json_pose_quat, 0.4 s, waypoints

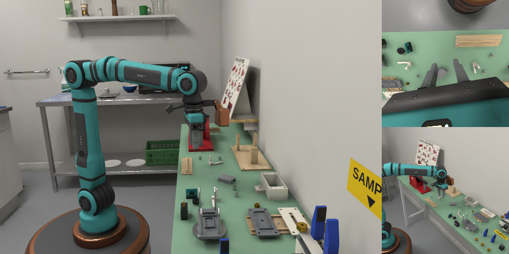R 584 -185 143, 0 0 -100, -38 92 0, 38. Camera 761 -1204 490, -17 95 -26, 98 17 -3
{"arm": {"position": [0.584, -0.185, 0.143], "rotation": [0.001, -0.195, 0.981, 0.002], "gripper": 0.038}}

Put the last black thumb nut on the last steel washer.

{"arm": {"position": [0.609, -0.320, 0.123], "rotation": [0.000, -0.486, 0.874, 0.001]}}
